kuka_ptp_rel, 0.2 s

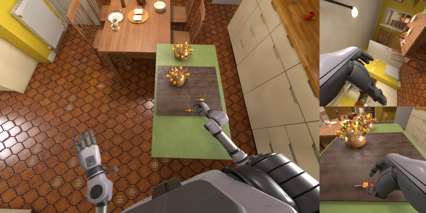R joints -33 26 114 15 -38 67, 339 -348 54, 24 52 -82, 78 -61 -16, 15, tips 14 26 124, 22 67 125, 5 44 74, -11 40 66, -27 37 60. L joints -49 23 130 -83 -24 71, 331 314 260, 68 42 -61, -73 29 -62, 96, tips 15 12 123, 26 -105 124, 5 -106 125, -16 -106 122, -40 -102 103. Torso joints 636. Base. Camera 209 -19 840, 29 -11 -95, -35 -94 0

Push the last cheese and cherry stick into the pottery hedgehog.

R: PTP_REL {A1 -0.26, A2 0.49, A3 -0.09, A4 0.59, A5 0.32, A6 0.08}
R: GRIP(15.1)
L: PTP_REL {A1 -0.01, A2 -0.16, A3 0.00, A4 -0.10, A5 0.11, A6 0.00}
